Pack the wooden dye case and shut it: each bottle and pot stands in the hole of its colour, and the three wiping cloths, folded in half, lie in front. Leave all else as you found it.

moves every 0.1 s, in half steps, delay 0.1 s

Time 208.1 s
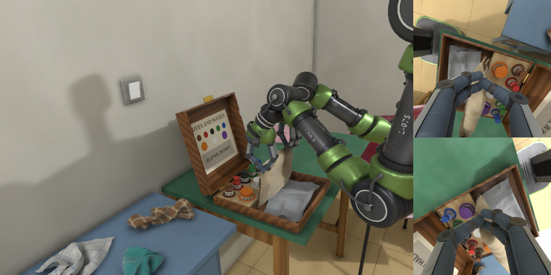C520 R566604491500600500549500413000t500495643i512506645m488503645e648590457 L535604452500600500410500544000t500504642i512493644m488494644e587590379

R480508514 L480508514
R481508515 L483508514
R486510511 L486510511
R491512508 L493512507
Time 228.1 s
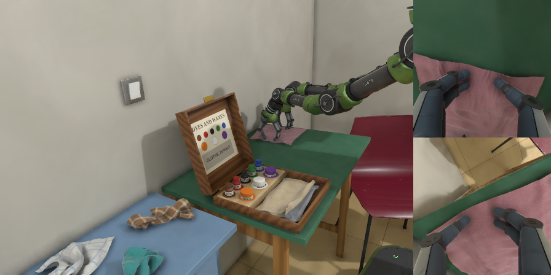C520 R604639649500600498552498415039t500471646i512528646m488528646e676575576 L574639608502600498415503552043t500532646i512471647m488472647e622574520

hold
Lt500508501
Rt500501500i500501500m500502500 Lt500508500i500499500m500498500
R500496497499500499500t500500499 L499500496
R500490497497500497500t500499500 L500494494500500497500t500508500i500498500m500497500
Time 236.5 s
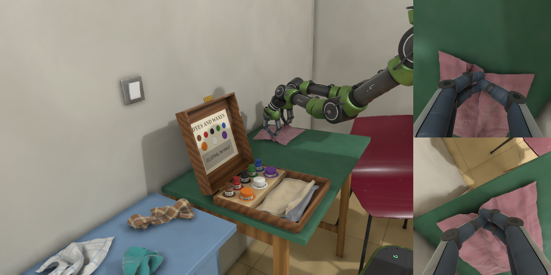C520 R605634647501600499552499415000t500501643i512504646m488505645e678580574 L577634605501600500415501552000t500500641i512495644m488495644e625581516

Li500510495m500510495
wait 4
R497496494499500499500 L503496500499500499500
R496494490497500497500t500515491m500488495 L506494503499500496500t500490495m500510496
R496494490t500505496i500495496m500497497 L507494504t500499499i500502498m500502499
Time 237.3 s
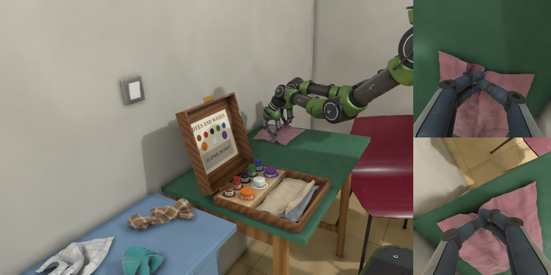C520 R605634647501600498552498415000t500501643i512504646m488505645e678579574 L577634605501600499415501552000t500500641i512495644m488495644e624580516

R499496493t500485501i500512500m500513501 Lt500518503i500486501m500486502
Rt500473502i500522500m500520501 L503498497499500499500t500529504i500478502m500478502
Ri500520501m500522502 Lt500529504i500477502m500477502
Rt500480502i500518501m500517501 Li500484502
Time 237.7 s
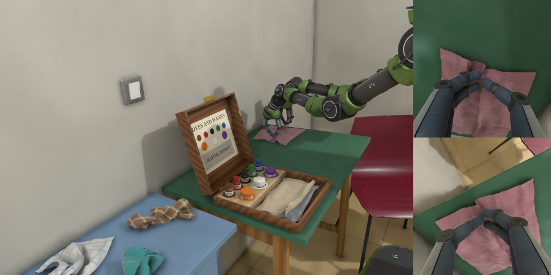C520 R605633646502600498552497415015t500484645i512516646m488517646e677579574 L577634606503600498415503552020t500519644i512482646m488482646e624579517

Lt500507501
Li500497500
hold
L501498499
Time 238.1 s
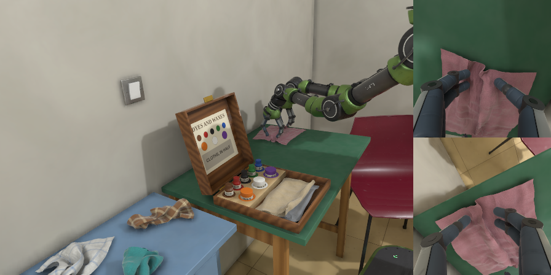C520 R605633646502600498552497415042t500470646i512529646m488530646e677579574 L577634606503600498415503552043t500530646i512471647m488470646e624579517

R500500497 L501500499
R500510497 L501506499
R500520497 L500516497
R503524497 L500522497
R503524497 L500522497
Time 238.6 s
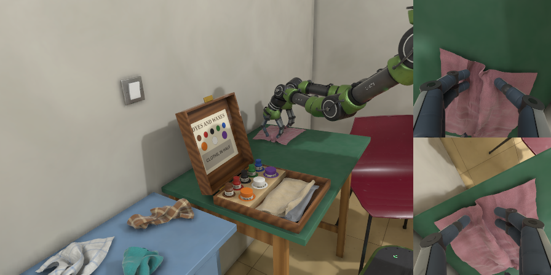C520 R604636646502600498552497415042t500470646i512529646m488530646e677579574 L577636606503600498415503552043t500530646i512470646m488470646e624579517

R503520497 L500518497
R501516499 L501514496
R501510499 L501514496
R500508497 L501512496
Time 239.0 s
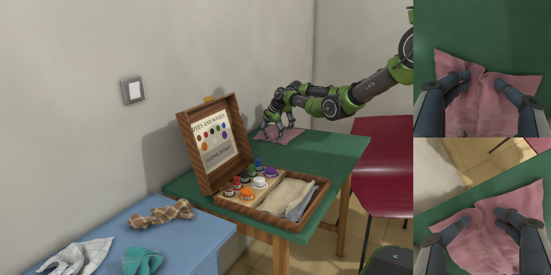C520 R605639646502600498552497415042t500470646i512529646m488530646e677579574 L577639606503600498415503552042t500530646i512473646m488471646e624578517

Rt500499500 L503508497
Rt500498500 Lt500501500i500497501m500499501
hold
Rt500501500i500498500m500498500 Lt500499500i500498501
